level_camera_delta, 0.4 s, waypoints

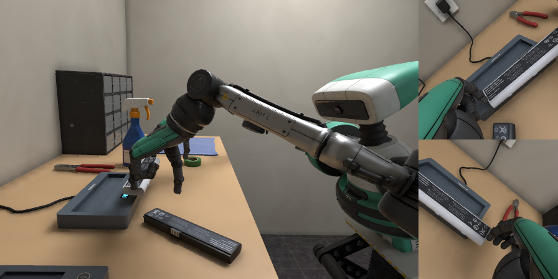R -104 203 685, -3 100 -8, -99 -4 -14, 74, tips 15 2 125, 20 91 125, 4 92 125, -12 92 122, -27 94 108. L -99 203 462, 1 100 7, 99 0 -11, 50, tips 15 -2 124, 14 -91 125, 6 -44 75, -10 -40 66, -21 -39 59. Camera 278, 1 22 98, 100 -5 0

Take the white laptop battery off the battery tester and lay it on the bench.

R599508534499492499501t500500500i512503500m500499500r500500500l500500500 L590508551501503500502t500500500i511497500m500500500r500501500l500500500
